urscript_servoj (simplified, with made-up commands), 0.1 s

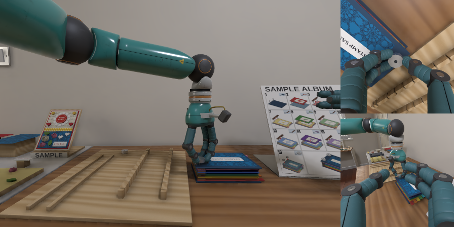R joints 88 21 4 34 105 -99 8, 631 -15 214, -21 98 0, 98 21 0, 26, tips 0 -22 145, 12 21 147, -12 21 146. L joints 103 65 -79 86 -86 81 -150, 576 243 60, 1 -1 -100, -97 25 -1, 14, tips 0 15 144, 12 -15 145, -12 -17 145. Torso joints 400. Base. Head 36 4. Camera 172 53 212, 81 58 -8, 58 -81 0
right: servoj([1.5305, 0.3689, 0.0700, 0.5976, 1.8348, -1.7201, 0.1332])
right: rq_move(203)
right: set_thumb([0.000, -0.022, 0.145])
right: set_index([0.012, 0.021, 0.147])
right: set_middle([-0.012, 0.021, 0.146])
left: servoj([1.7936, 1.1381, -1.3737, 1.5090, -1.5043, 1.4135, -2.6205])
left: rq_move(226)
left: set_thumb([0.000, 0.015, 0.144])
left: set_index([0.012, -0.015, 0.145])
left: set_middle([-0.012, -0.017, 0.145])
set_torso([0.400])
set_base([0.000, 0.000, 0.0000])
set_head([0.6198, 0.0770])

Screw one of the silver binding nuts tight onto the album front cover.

right: servoj([1.5311, 0.3688, 0.0699, 0.5968, 1.8346, -1.7200, 0.1329])
right: rq_move(202)
left: servoj([1.7844, 1.1342, -1.3640, 1.5012, -1.5043, 1.4224, -2.8586])
left: rq_move(254)
left: set_thumb([0.000, -0.004, 0.135])
left: set_index([0.012, -0.001, 0.139])
left: set_middle([-0.012, 0.002, 0.138])
set_base([0.000, 0.000, 0.0001])
